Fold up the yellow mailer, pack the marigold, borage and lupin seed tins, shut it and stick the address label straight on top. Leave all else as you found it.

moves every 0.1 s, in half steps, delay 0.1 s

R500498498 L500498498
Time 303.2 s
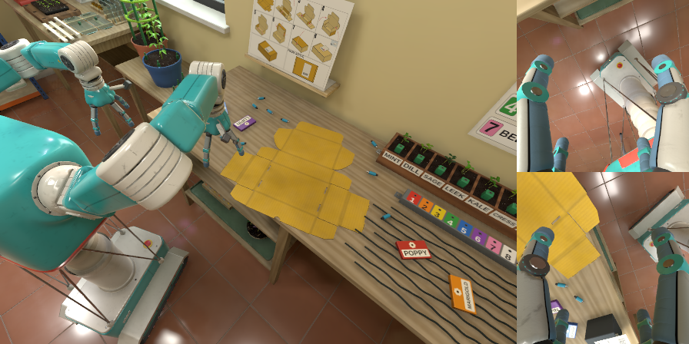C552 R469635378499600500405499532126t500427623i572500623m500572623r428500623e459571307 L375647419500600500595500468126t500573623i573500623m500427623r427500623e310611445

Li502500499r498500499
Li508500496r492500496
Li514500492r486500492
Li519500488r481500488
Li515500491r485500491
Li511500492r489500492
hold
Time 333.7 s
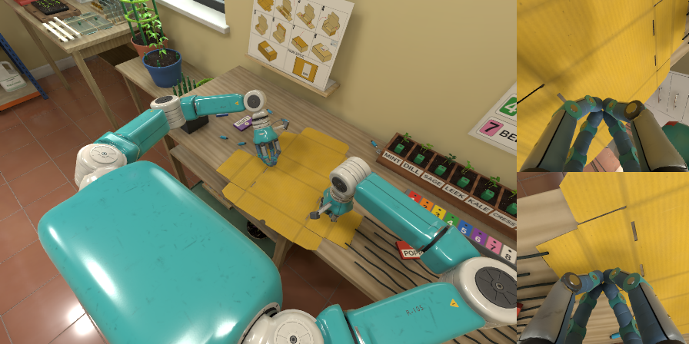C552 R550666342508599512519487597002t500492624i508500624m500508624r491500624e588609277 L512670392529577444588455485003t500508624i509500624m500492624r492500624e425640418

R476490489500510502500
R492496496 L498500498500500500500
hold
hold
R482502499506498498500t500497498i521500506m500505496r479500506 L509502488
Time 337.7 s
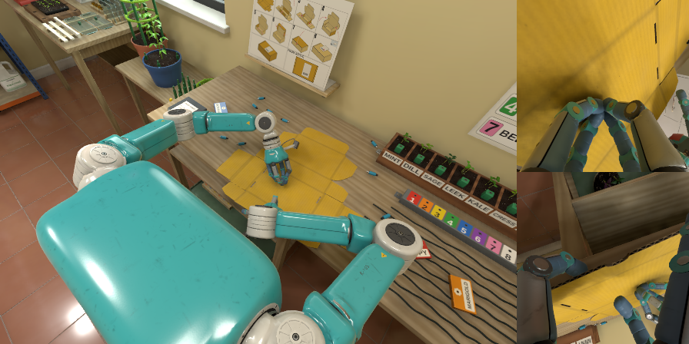C552 R513680346521583551512446583043t500470613i597500608m500527611r404500609e573634305 L521683383530576443587454485001t500508624i506500623m500494623r491500624e433647413

R509462512502500498500t500507496
R513464519502500498500t500507496
R517468525502500498500t500507496e508470496 Li501500500m500499500
R521478529t500507496e508474492 Li502500500m500499501
R524486533502502498500t500507496
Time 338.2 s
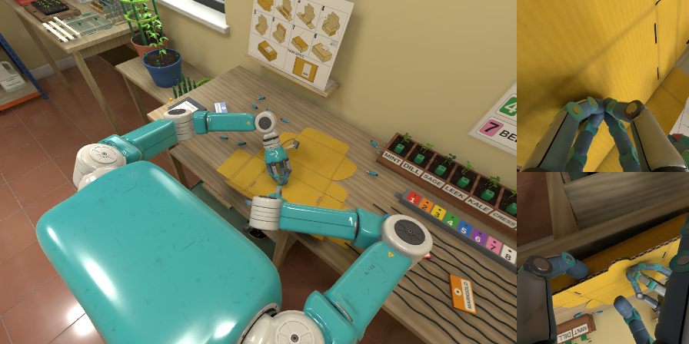C552 R516671350522581554511443581041t500472612i597500608m500527611r404500609e574628305 L521683383530576443587454485001t500508624i506500623m500494623r491500624e433647413

R526494535504502498500 Li503500500m500499502
R526502537506500498500t500506497 Li503500501m500498502
R526504537512496499500t500505498 Li503500502m500497503
R526506535516494503500
R525508531518492505500t500503500
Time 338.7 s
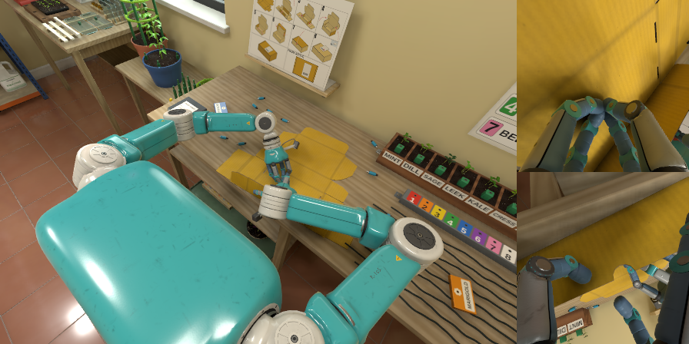C552 R522670360522577560510437577037t500476609i597500608m500527611r404500609e578627300 L521683383530576443587454484000t500508624i507500622m500494623r491500624e433647413

R523512527520492505500t500502500
R517512523516494505500t500501501 L496518498
R513514515510494502500
R508510508506496502500t500499502
Rt500498503 Li500500501m500499500
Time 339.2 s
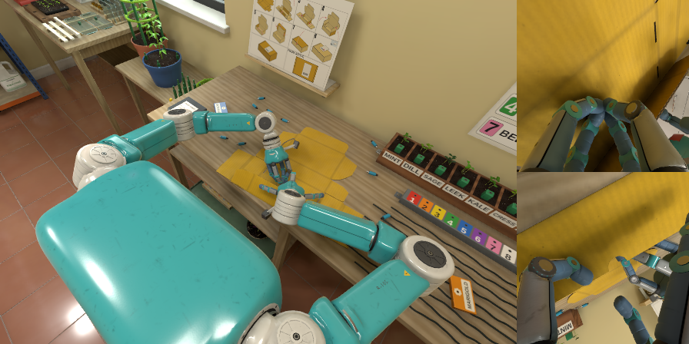C552 R526672366516569570509428569035t500478608i597500608m500527611r404500609e581631294 L521683383531576443587453485000t500508624i507500623m500495623r491500624e433647413

R504506506t500496504
Rt500495504 Lm500498499
R504506504 Li500500502m500499500
Rt500494505
Rt500494505
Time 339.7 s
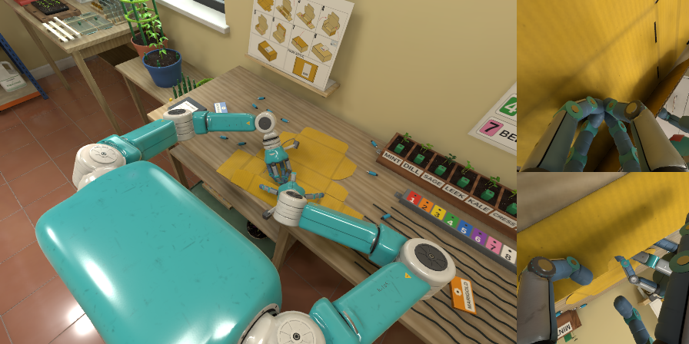C552 R526672366515569571509428568036t500477609i597500608m500527611r404500609e582632293 L521683383531576443587453485001t500508624i506500623m500494622r491500624e433647413

Rt500493506 Li501500502
Rt500493506 Li502500501
Rt500492506 Li503500501
Rt500492505 Li504500501
Rt500491505 Li504500501
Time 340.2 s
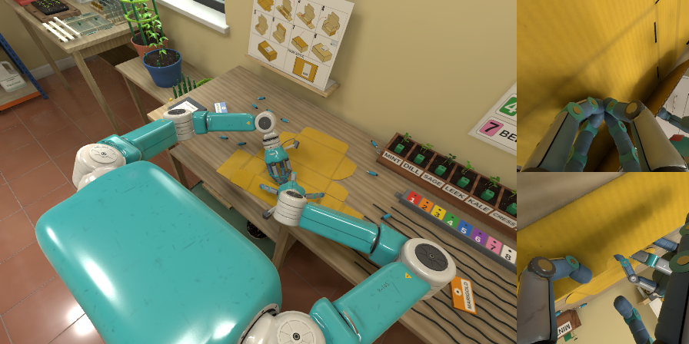C552 R526672366515569571509428568037t500476610i597500608m500527611r404500609e582631293 L521683383531576443587453485001t500508624i506500623m500494623r491500624e433647413

Li505500501m500499501
Rt500491506
Rt500490506 Li505500502m500498502
Li505500503m500497503
Li504500503m500496503
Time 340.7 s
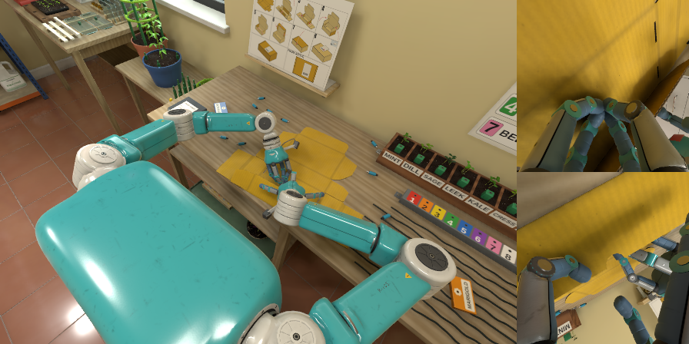C552 R526672366515569571509427568038t500475611i597500608m500527611r404500609e582631293 L521683383531576443587453484001t500508624i507500622m500494623r491500624e433647413

Rt500490505
hold
Rt500489505
hold
hold
